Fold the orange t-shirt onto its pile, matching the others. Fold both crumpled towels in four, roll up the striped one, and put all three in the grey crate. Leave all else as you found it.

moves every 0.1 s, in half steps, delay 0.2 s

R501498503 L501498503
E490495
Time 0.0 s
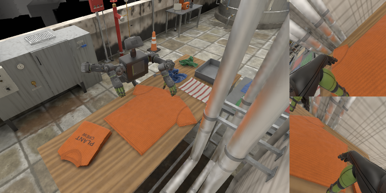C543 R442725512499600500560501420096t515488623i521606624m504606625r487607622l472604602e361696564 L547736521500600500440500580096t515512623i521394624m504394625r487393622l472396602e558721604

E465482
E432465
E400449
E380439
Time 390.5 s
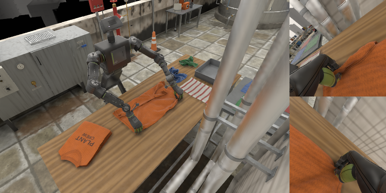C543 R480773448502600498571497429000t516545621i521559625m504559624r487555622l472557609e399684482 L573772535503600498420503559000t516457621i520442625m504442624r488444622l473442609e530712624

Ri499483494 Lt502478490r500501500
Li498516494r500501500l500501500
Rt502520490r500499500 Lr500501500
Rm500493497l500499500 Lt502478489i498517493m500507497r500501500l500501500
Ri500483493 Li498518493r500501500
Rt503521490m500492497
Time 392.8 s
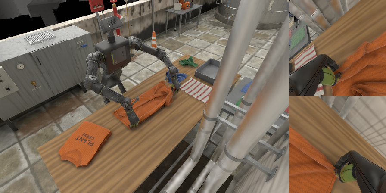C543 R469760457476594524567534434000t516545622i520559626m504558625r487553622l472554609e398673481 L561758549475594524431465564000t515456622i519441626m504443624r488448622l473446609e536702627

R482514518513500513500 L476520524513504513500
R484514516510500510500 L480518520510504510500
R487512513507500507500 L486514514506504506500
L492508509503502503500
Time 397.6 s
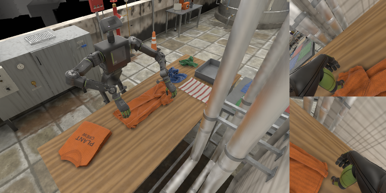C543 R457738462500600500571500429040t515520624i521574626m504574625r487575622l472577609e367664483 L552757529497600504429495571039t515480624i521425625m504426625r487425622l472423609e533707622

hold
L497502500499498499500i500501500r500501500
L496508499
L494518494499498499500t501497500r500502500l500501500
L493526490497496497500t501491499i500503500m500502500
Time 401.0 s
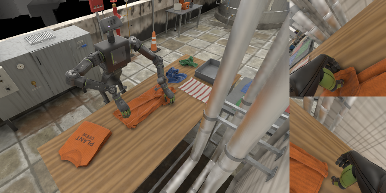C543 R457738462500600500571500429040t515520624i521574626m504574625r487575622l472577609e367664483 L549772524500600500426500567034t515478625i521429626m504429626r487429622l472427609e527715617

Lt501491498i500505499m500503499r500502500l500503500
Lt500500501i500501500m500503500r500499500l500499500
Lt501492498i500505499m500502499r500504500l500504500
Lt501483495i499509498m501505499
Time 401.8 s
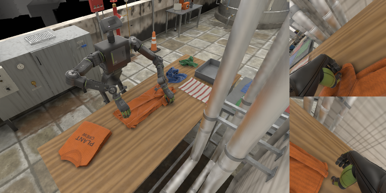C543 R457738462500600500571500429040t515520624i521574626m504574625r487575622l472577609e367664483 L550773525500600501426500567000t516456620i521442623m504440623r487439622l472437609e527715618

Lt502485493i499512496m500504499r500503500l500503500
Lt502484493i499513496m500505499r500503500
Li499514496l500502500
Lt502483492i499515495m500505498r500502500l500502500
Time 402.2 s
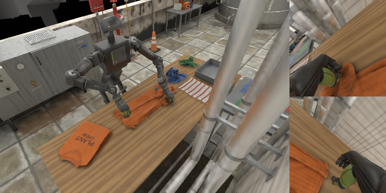C543 R457738462500600500571500429040t515520624i521574626m504574625r487575622l472577609e367664483 L550773525500600500426500567000t516455620i521441624m504442623r487443622l472441609e527715618

Lt502482491i499516494m500506498r500503500l500503500
Lt502481491
hold
Li500516494l500501500
Lt503480491i500517494m501506498r500501500
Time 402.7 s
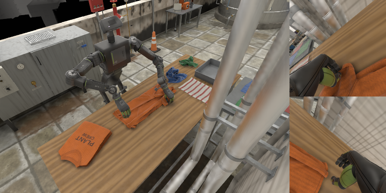C543 R457738462500600500571500429040t515520624i521574626m504574625r487575622l472577609e367664483 L550772525500600500426500567000t516455621i520442625m504444624r487446622l472444609e527715618

Ll500501500
Lt502480490i500518493m501507497r500502500l500502500
Lt502479489i499518493
hold
Lm500507497
hold
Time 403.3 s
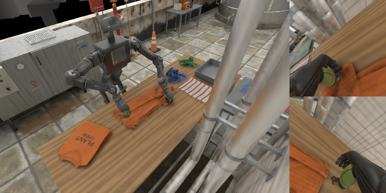C543 R457738462500600500571500429040t515520624i521574626m504574625r487575622l472577609e367664483 L550772525500600500426500567000t515455621i520442626m505444624r487448622l472446609e527715618

hold
Lr500501500
hold
L499496504l500501500
L496486507501500501500e507490501
L493474510503500503500e511484503
L490462513504500504500
L486456520507500507500
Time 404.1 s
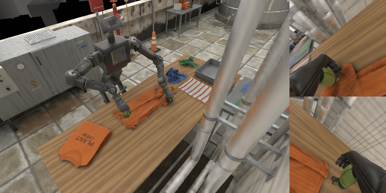C543 R457738462500600500571500429040t515520624i521574626m504574625r487575622l472577609e367664483 L549770525499600501426498567000t515455621i520442626m504444624r487449622l472447609e528713618

L485458524506500508500
L483460526506500508500
L480464528509500508500i500518493
L476468530511500511500
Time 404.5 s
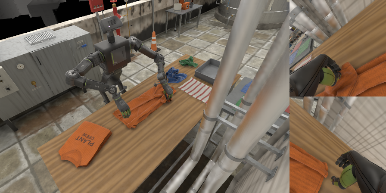C543 R457738462500600500571500429040t515520624i521574626m504574625r487575622l472577609e367664483 L545761530493600506426491567000t515455621i520442626m504444624r487449622l472447609e531710621

L475472534511500511500t504478489m500507497
L473476535511500511500
L473484535509500511500
L473492535509500511500i500518492m501507497
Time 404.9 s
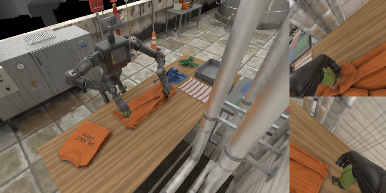C543 R457738462500600500571500429040t515520624i521574626m504574625r487575622l472577609e367664483 L540756536487598513427482566000t515455622i520443626m504445624r487449622l472447609e532708623

L473502535510500510500
L473508533509500508500r500501500e503498514
L473516533507500507500
L473522533507500507500l500501500
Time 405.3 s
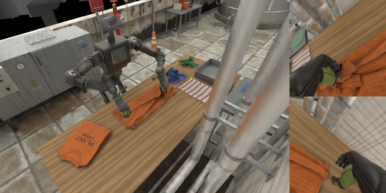C543 R457738462500600500571500429040t515520624i521574626m504574625r487575622l472577609e367664483 L534755543479596519429472564000t517455622i524443626m504446624r487449622l472447609e533708626

L473530533507500510500m500506497
L475534531506500508500
L480532526506500506500
L486522517t501477488
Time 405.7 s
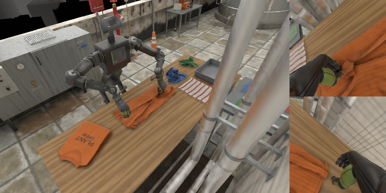C543 R457738462500600500571500429040t515520624i521574626m504574625r487575622l472577609e367664483 L527762551473593524431463562000t518455622i524443626m504446624r487450622l472448609e533710631

L494510509501500501500
hold
hold
hold
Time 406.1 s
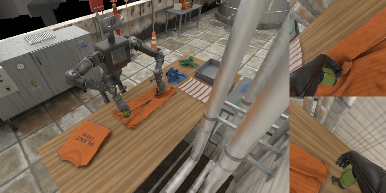C543 R457738462500600500571500429040t515520624i521574626m504574625r487575622l472577609e367664483 L525765553471592526431461561000t518455622i524443626m503447624r487450622l472448609e532711632

hold
Li496518493
Lt501483492i496514495m501503499r500497500l500497500
Lt499500499i498502498m501494500r500493500l499490501
Lt499516502i499490499m500488501r500483500l500483500
Lt499521503i499488500m500487501r500487500l500487500
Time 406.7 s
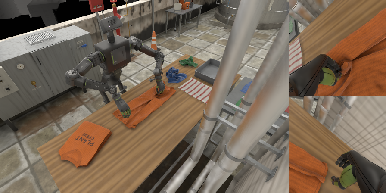C543 R457738462500600500571500429040t515520624i521574626m504574625r487575622l472577609e367664483 L526765553471592526431461561000t516456622i522443626m504444624r487447622l472444610e532711632

Lt499519502i499488500m500490501r500492499l501494499
Lt499508500i500495500r500494500l501495499
Lt500502500r500496500
Ll500497500
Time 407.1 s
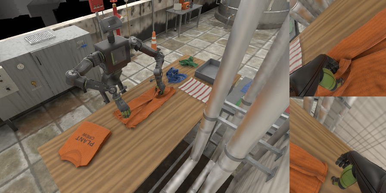C543 R457738462500600500571500429040t515520624i521574626m504574625r487575622l472577609e367664483 L526765553471592526431461561029t515475624i521431625m504432625r487434621l472432609e532711632

hold
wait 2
L501482499t500501500i500499500m500499500r500499500l500499500
L504466496t500502500i500498500m500497500r500497500l500497500
L507450493
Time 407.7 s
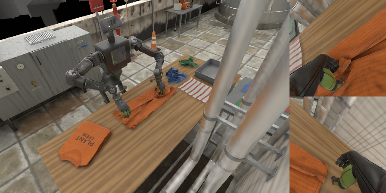C543 R457738462500600500571500429040t515520624i521574626m504574625r487575622l472577609e367664483 L526765553471592526431461561030t515476624i521431625m504431625r487431622l473428609e532711632

L507444496499504499500t500502500i500498500r500498500l500498500
L508446500494510497500r500499500
L511454508490512493500t500502500i500498500m500499500r500499500l500499500
L513458516489514492500r500499500
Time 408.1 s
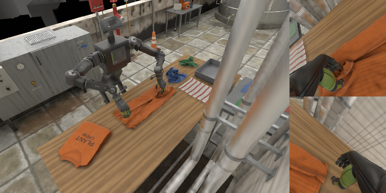C543 R457738462500600500571500429040t515520624i521574626m504574625r487575622l472577609e367664483 L527754551473593526432462563035t515478624i521428625m504428625r487428622l473425609e534707631

L517460523489516492500m500499500r500498500l500498500
L526462528487516493500t500501500m500499500r500499500l500499500
L531464534489516494500t500501500i500499500m500499500r500499500l500499500
L537466539490514493500t500501500m500499500r500499500l500499500
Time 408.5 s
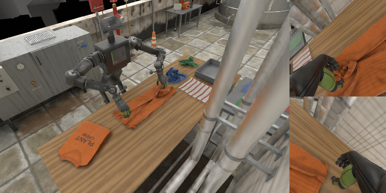C543 R457738462500600500571500429040t515520624i521574626m504574625r487575622l472577609e367664483 L531745554481596520438472573038t515480624i521427625m504427625r487426622l473424609e536703640

L541468544489514492500t500502500i500499500m500499500e503468568
L547470549487516493500m500499500r500499500l500499500
L551472556487516493500i500499500m500498500r500499500l500499500
L557478562489516492500m500499500r500499500l500499500
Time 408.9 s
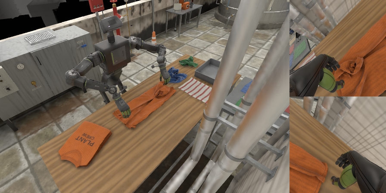C543 R457738462500600500571500429040t515520624i521574626m504574625r487575622l472577609e367664483 L540738563489598514446482582040t515481624i521426625m504425625r487425622l473423609e537696655

L561482566489514492500t500501500i500498500m500499500r500499500l500498500
L565486571490514493500r500499500l500499500
L567488572490514493500t500501500m500499500r500499500l500499500
L558492561491512494500
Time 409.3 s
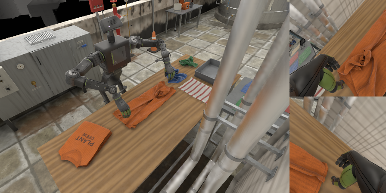C543 R457738462500600500571500429040t515520624i521574626m504574625r487575622l472577609e367664483 L553734576496600506455493589043t514482624i521424625m504424625r487424622l473421609e532688672

L543496545493508496500
L521498524
L504498507499502499500
hold
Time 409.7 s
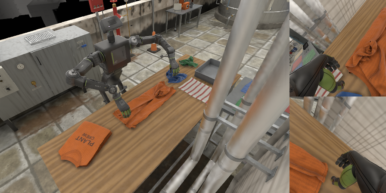C543 R457738463500600500571500429040t515520624i521574626m504574625r487575622l472577609e367664483 L565733588500600500462500592044t514483624i521423625m504423625r487423622l473421609e529682681

hold
hold
hold
hold
L494498500
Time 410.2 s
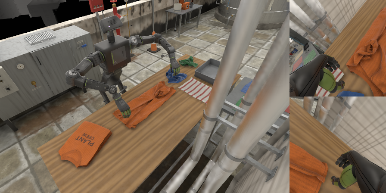C543 R457738463500600500571500429040t515520624i521574626m504574625r487575622l472577609e367664483 L565733588500600500462500593044t514483624i521423625m504423625r487423622l473421609e529682681

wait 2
L499498501
hold
B500504500
B500515501
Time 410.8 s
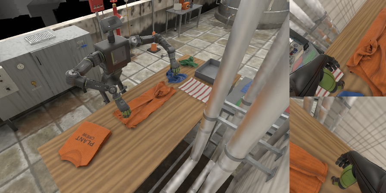C543 R457738462500600500571500429040t515520624i521574626m504574625r487575622l472577609e367664483 L565733588500600500462500593044t514483624i521423625m504423625r487423622l473421609e529682681

B500529502
R506494508 B500538502
B500539502
B500532502
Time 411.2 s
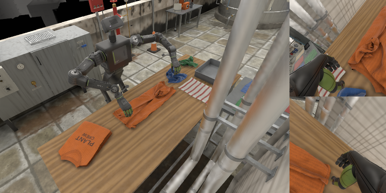C543 R465738470500600500571500430040t515520624i521574626m504574625r487575622l472577609e375664490 L572733595501600500462500592044t514483624i521423625m504423625r487423622l473421609e536682689

B500517501
hold
hold
hold
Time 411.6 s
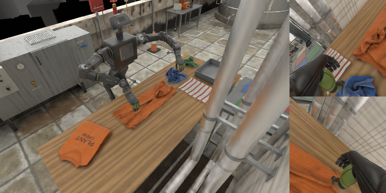C543 R474737478499600499571500430040t515520624i521574626m504574625r487575622l472577609e382664497 L580734605500600499461500592044t514483624i521423625m504423625r487423622l473421609e542682696

hold
hold
hold
hold
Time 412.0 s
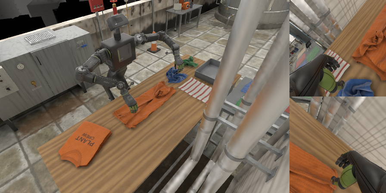C543 R471738476500600500571500430040t515520624i521574626m504574625r487575622l472577609e381664496 L578733602500600500462500592044t514483624i521423625m504423625r487423622l473421609e541682695

hold
hold
R496500499 L496498499
R499510501e503512500 L499510501e501514499
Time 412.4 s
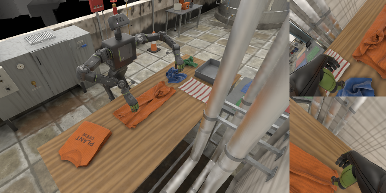C543 R472738476500600500571500430040t515520624i521574626m504574625r487575622l472577609e382664496 L578733603500600500462500592044t514483624i521423625m504423625r487423622l473421609e542682695

R500526503e503528500 L499526501e501530499
R497540503e500544500 L499540501e501546499
R499546501e501550499 L499548501e500550497
R497552500e504548499 L499552501e500546497
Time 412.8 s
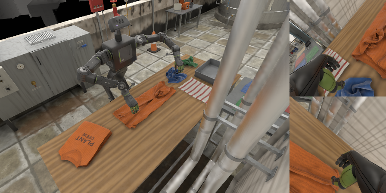C543 R472742476500600500571500430040t515520624i521574626m504574625r487575622l472577609e382667496 L578737602500600500462500592044t514483624i521423625m504423625r487423622l473421609e542685695

R499544499e504540499 L499542501e501540499
R500540500e503540500 L497538500e501542499
R499534501e500542500 L497534500e501544499
R497526503e496536501 L499526501e501540499
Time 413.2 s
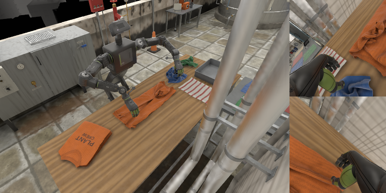C543 R472753476500600500571500430040t515520624i521574626m504574625r487575622l472577609e382677496 L578748603500600500462500592044t514483624i521423625m504423625r487423622l473421609e542695695

R497510500
hold
hold
hold
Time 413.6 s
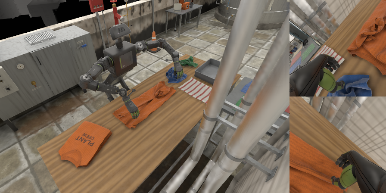C543 R472758476500600500571500430040t515520624i521574626m504574625r487575622l472577609e381684496 L578753603500600500462500592044t514483624i521423625m504423625r487423622l473421609e542703695

R499500501
R500498506t500499500 L497498500
R507492518500494500500 L496496496500504500500
R518486533500490500500i500501500m500501500r500501500l500501500 L494494489500510500500t501501500r500499500l500499500
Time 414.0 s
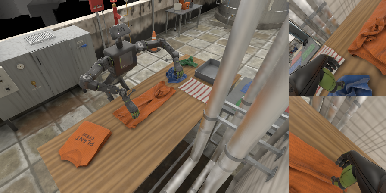C543 R472758477500600500571500430040t515520624i521574626m504574625r487575622l472577609e382684496 L578753603500600500462500592044t514483624i521423625m504423625r487423622l473421609e542702695

R529478552500484500500 L493494479500514500500
R539474568500480500500t500499501i500501500r500502500l500502500 L492494475500518500500i500499500m500499500
R544474575500478500500i500501500r500501500l500501500 L492494475500520500500t500501500
R542476577500476500500t500498500i500501500m500501500r500501500l500501500e540480497 L492494475500520500500r500499500
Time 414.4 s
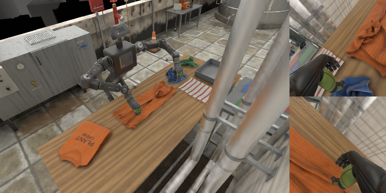C543 R478754487500600500579500438042t515519624i521575626m504575625r487576622l472578609e386682496 L577752598500600500471500596045t515483624i521423625m504423625r487422622l473420609e543705692

R539480577500476500500e540480497 L490494473500520500500
R541482575501478499500i500501500m500502500r500501500l500501500e547484499 L489494474500520500500t500501500i500499500m500499500l500499500
R541484575501478499500 L490494476499520499500
R541484575500476500500t500499500i500502500r500502500l500502500 L492496475499520499500
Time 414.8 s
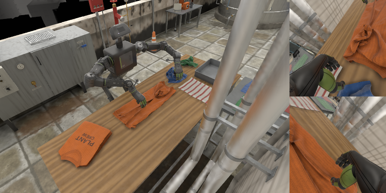C543 R487750504500600500588500453045t515517624i521576626m504577625r487577622l472579609e395678495 L575751592500600500486500599047t515484624i521422625m504422626r487422622l473420609e546708686

R541486575500476500500i500501500 L490496476500520500500
R541490575501478499500t500499500i500501500m500501500e561490507 L492496477500520500500t500501500r500499500
R541492575501478499500i500501500e559486509 L492496477500518500500
R541492575500478500500t500498500r500501500l500501500 L489498477500518500500i500499500m500499500l500499500
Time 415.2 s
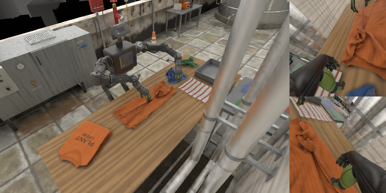C543 R496747518500600500595500467046t515516624i521578626m504578625r487578622l472580609e403677495 L574751588500600500500500600048t515484624i521422625m504422626r487421622l473419609e548710681

R539492574500478500500i500501500 L490498479500520500500
R538496575500476500500i500501500m500501500 L492496477500520500500
R538498575501476499500e562496520 L490496479500520500500
R539498574501476499500 L489498480500518500500
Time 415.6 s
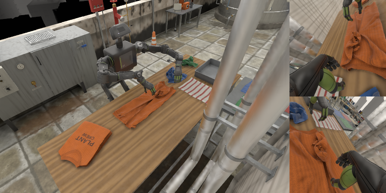C543 R506746537499600500599501486049t515515624i521579626m504579625r487579622l472581609e421675499 L573751582500600500516500599049t515485624i521421625m504421626r487421622l473418609e550713673

R539500574500476500500 L492500480500518500500
R538504575500474500500 L492502480500518500500
R538508575501474499500e559504529 L490506482500516500500
R538510572500474497500 L490506482499516499500
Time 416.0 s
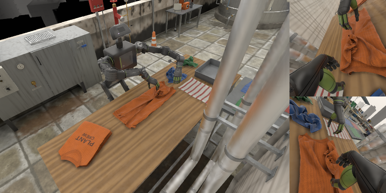C543 R515747553499600500600501505050t515514624i521579626m504579625r487579622l472581609e435675504 L571752578499600500530500595049t515485624i521421625m504421626r487421622l473418609e551715666

R536512574500474497500 L490506482500516497500
R538514575500474500500 L490510482501516499500
R538518575500474500500 L492512483500516500500
R538520575501474499500e558522547 L492512483500516500500
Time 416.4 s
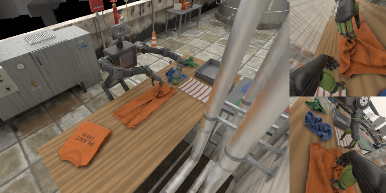C543 R524750569499600500597501525050t515514624i521579626m504579625r487579622l472581609e448677512 L570754574500600500542500591049t515485624i521421625m504421626r487421622l473418609e551716661

R536522574501474499500e555522550 L492514483500516500500
R536524574500474497500e551538548 L490514484500518500500
R536528574499476499500e545570545 L490516484500518500500
R534528571500476500500 L492516483500516500500
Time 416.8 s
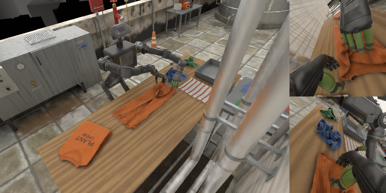C543 R531755584499600500591501542050t515514624i521579626m504579625r487579622l472581609e457680520 L569757570500600500551500586049t515485624i521421625m504421626r487421622l473418609e551717656

R525524557500480500500e527582538 L493512487500512500500e497506480
R518514541500486497500e515574530 L494506491499508499500e499496484
R507510521501492499500
L496500499500502500500
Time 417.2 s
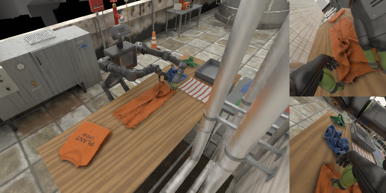C543 R539761599500600500582501557050t515514624i521579626m504579625r487579622l472581609e466699531 L568761567500600500561500579049t515485624i521421625m504421626r487421622l473418609e551719650

hold
hold
hold
hold
R497498497
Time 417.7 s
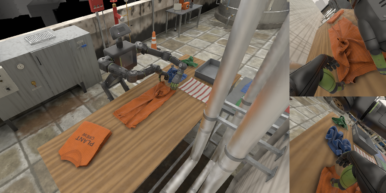C543 R539761600500600500581500558050t515514624i521579626m504579625r487579622l472581609e467700532 L567761567500600500562500579049t515485624i521421625m504421626r487421622l473418609e551719649

hold
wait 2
R496514501e499526504 L500512500
R496528504e497542506 L503526500
R497534503e496552510 L503532500
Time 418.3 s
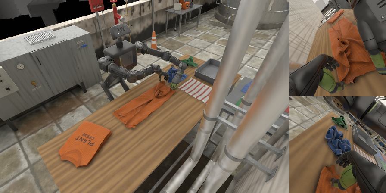C543 R539761599500600500581500558050t515514624i521579626m504579625r487579622l472581609e466702532 L567761567500600500562500579049t515485624i521421625m504421626r487421622l473418609e551719649

R497530503e494552511 L504530501
R496516501 L503516500
hold
hold
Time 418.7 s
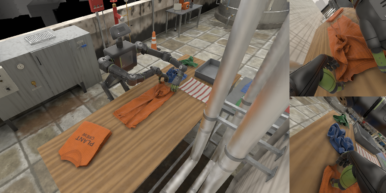C543 R539768600500600500582500558050t515514624i521579626m504579625r487579622l472581609e465712533 L569768567500600500562500579049t515485624i521421625m504421626r487421622l473418609e550721648

hold
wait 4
R499500501 L497498500
R497504500e500516506 L497502500
R496508501e497524506 L497506500
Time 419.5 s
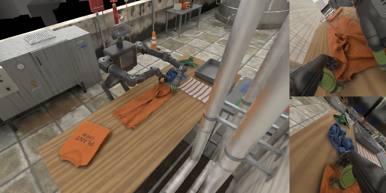C543 R539769600500600500582500558050t515514624i521579626m504579625r487579622l472581609e465711533 L569768567500600500562500579049t515485624i521421625m504421626r487421622l473418609e550721648

R497510500e496526507 L497510500
R497510500e499518507 L497510500
R497510500e500510506 L497510500
R497508500 L497508500
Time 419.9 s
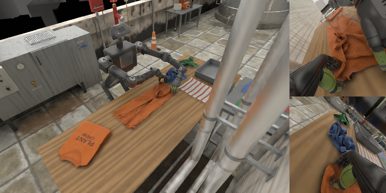C543 R539771600500600500582500558050t515514624i521579626m504579625r487579622l472581609e464716534 L569771567500600500562500579049t515485624i521421625m504421626r487421622l473418609e550722648

R497508500 L497504500
Rt501501500
hold
R497508497500500500500
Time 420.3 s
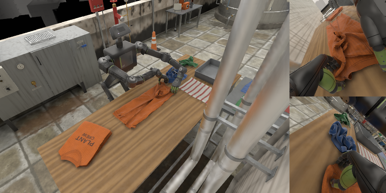C543 R539771600500600500582500558051t514514624i521579626m504579625r487579622l472581609e464716535 L569772567500600500562500579049t515485624i521421625m504421625r487421622l473418609e549723648

Li499500500
R496506499t501501501
R496504499
hold
R496504499t502501500 Li500499501
hold
